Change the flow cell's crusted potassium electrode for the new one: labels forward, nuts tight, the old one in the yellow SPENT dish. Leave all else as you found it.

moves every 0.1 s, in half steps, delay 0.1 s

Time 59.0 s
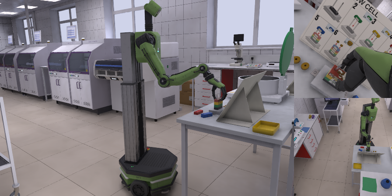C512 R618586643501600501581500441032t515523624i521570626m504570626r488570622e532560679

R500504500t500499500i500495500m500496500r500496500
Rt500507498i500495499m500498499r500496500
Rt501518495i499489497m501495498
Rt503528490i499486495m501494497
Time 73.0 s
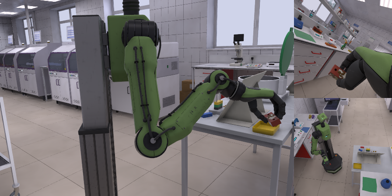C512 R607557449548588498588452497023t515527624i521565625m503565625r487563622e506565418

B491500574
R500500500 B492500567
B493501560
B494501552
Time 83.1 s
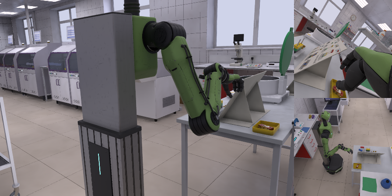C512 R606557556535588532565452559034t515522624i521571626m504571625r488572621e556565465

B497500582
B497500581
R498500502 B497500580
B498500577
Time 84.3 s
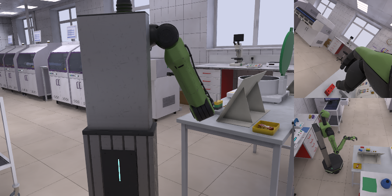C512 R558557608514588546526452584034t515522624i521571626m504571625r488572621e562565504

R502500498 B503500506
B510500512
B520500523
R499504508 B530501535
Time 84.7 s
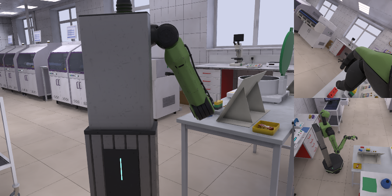C512 R555556613512588547524452584034t515522624i521571626m504571625r488572621e562565508

R497504510 B539502546
B546502555
B553503562
B558504570
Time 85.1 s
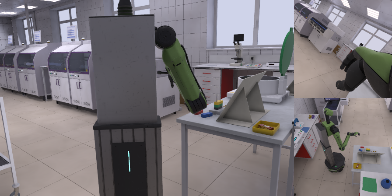C512 R538557640506588548511452587034t515522624i521571626m504571625r488572621e560565534

B562504575
R496502504 B565504577
B567505579
B566505580
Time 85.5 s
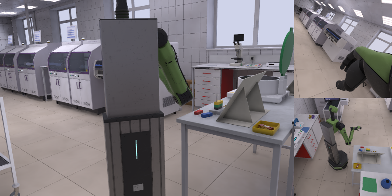C512 R504557676495588548491452587034t515522624i521571626m504571625r488572621e549565576

B564505577
B560504572
B556504566
B550503559
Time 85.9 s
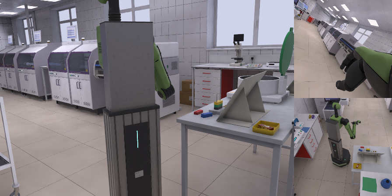C512 R462557704484588545472452583034t515522624i521571626m504571625r488572621e529565617

B543503551
B535502541
R502496496 B526501529
R504496496 B516501517
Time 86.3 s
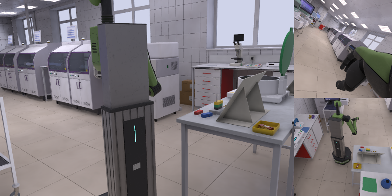C512 R431557717478588542460452578034t515522624i521571626m504571625r488572621e507565645

B507501508
R506498497 B503501501
B505501494
R500500500 B511501488
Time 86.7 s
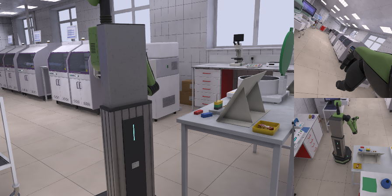C512 R429557718477588542459452578034t515522624i521571626m504571625r488572621e505565647

B516501480
B521500472
B526500465
R502500500 B530500459
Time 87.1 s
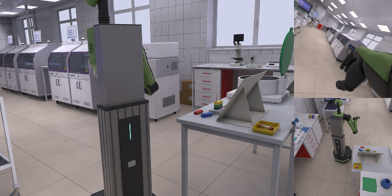C512 R432557725480588544463452580034t515522624i521571626m504571625r488572621e505565650

B534499453
B539498446
R502500500 B543498442
B547497438
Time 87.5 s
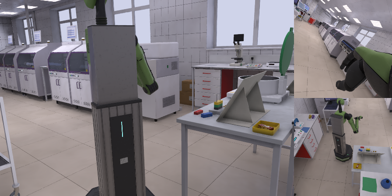C512 R441557739485588546474452584034t515522624i521571626m504571625r488572621e504565655

B550497433
B554496430
B557495427
B560495424
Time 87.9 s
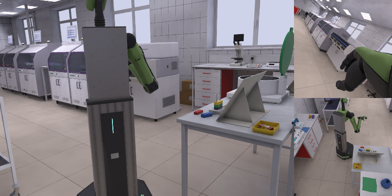C512 R459557757494588548490452587034t515522624i521571626m504571625r488572621e505564662

B563495423
B565494421
B567494417
B569493417
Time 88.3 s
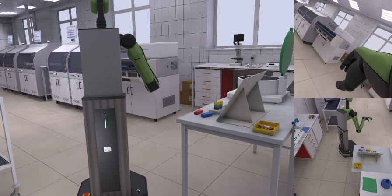C512 R484557774505588548510452587034t515522624i521571626m504571625r488572621e507564671

B571493417
B572493416
B572493417
B572493416
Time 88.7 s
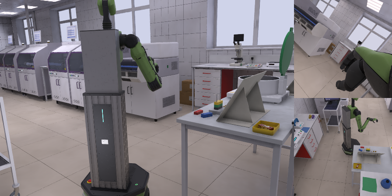C512 R516557786517588545532452582034t515522624i521571626m504571625r488572621e512564680

R502500498 B573493416
B573493415
B572493416
B571493417
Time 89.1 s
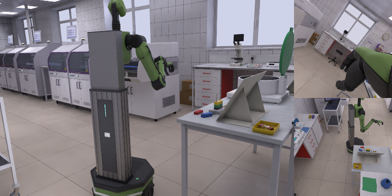C512 R551557790528588539552452571034t515522624i521571626m504571625r488572621e520564689

B570494418
B569494420
B567494422
B565494424
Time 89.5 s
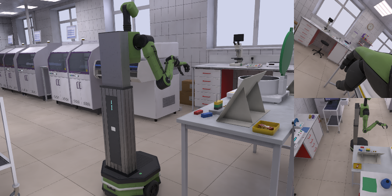C512 R588557784538588529570452553034t515522624i521571626m504571625r488572621e531564696

B562495428
B560495433
B557496436
B554496440
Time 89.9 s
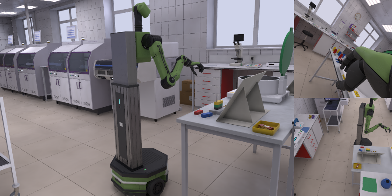C512 R612557773543588521579452539034t515522624i521571626m504571625r488572621e538564698

B551497444
B547497448
B543498453
R500498500 B539498458
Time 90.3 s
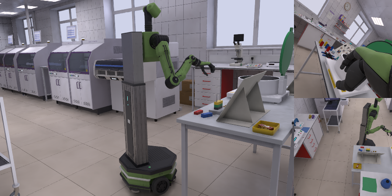C512 R632557759546588513585452524034t515522624i521571626m504571625r488572621e545564699

B535498463
B531499467
R498500500 B527499474
B522499479
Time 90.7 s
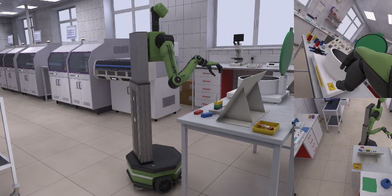C512 R644557748547588508587452513034t515522624i521571626m504571625r488572621e551564699

B517500484
R498498502 B513500489
B508500492
B503500495
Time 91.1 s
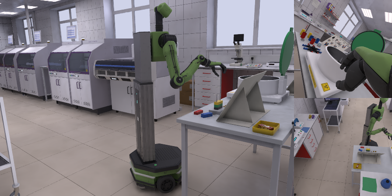C512 R650557744548588505587452509034t515522624i521571626m504571625r488572621e555565700

B499500493
B495500484
B491500473
R498498498 B488500462
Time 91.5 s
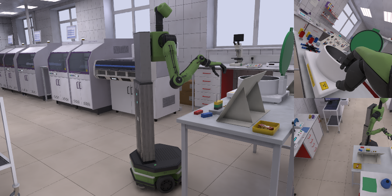C512 R648557741548588504588452507034t515522624i521571626m504571625r488572621e554565699

B484501452
R498500498 B481501443
B478501436
B476502429
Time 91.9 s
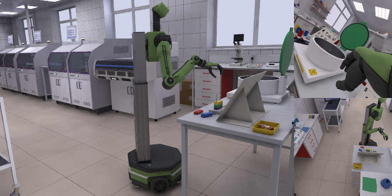C512 R634557719548588497587452493034t515522624i521571626m504571625r488572621e533565691

R498498500 B473502422
B471503417
R498498500 B470503414
B470503412
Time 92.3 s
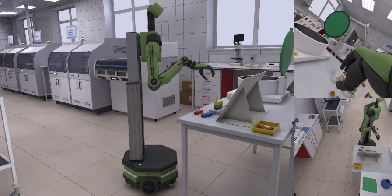C512 R607557691546588486584452474034t515522624i521571626m504571625r488572621e503564687

B470503413
B470503414
B470503417
B472503421
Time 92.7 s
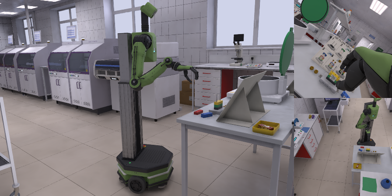C512 R577557671542588476576452456034t515522624i521571626m504571625r488572621e478564689

B474503427
B476503434
B478502443
B481502452
